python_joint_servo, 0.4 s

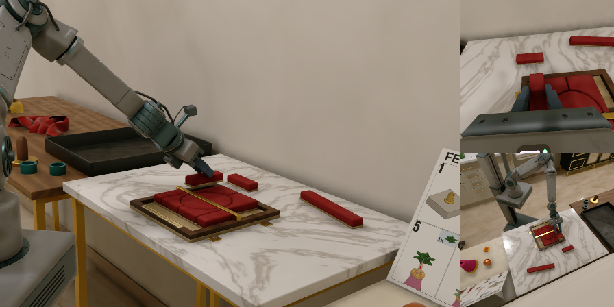R joints -15 55 -49 107 -36 -14 -100, 638 -293 77, 51 -54 -67, -72 -69 1, 34. Torso joints 504. Base. Camera -771 -482 515, 96 8 -27, 10 -99 4
arm.servo_j([-0.270, 0.964, -0.859, 1.868, -0.623, -0.245, -1.739])
arm.gripper.move(0.034)
torso.move(0.504)
base.move(0.000, 0.000, 0.000)

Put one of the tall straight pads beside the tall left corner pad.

arm.servo_j([-0.266, 0.980, -0.842, 1.836, -0.625, -0.231, -1.732])
arm.gripper.move(0.030)
